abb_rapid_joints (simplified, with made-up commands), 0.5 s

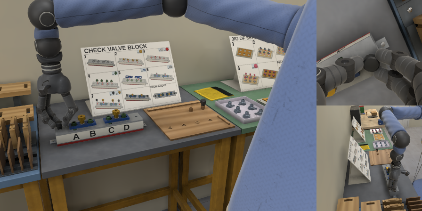R joints 100 0 -100 74 -84 12 128, 815 189 80, 0 0 -100, 82 58 0, 15, tips 0 -19 176, 15 19 178, -15 17 178. Torso joints 638. Camera -52 579 520, 65 -65 -39, -71 -70 0
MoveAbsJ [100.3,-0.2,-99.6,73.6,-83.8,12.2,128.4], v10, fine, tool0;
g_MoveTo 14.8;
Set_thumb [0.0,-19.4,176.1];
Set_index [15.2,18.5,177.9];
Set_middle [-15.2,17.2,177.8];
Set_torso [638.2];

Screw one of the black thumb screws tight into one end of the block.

MoveAbsJ [100.0,-0.2,-99.3,73.6,-83.9,11.8,146.1], v10, fine, tool0;
g_MoveTo 21.8;
Set_thumb [0.0,-23.1,176.2];
Set_index [15.2,21.7,177.7];
Set_middle [-15.2,20.2,177.8];
Set_torso [639.8];
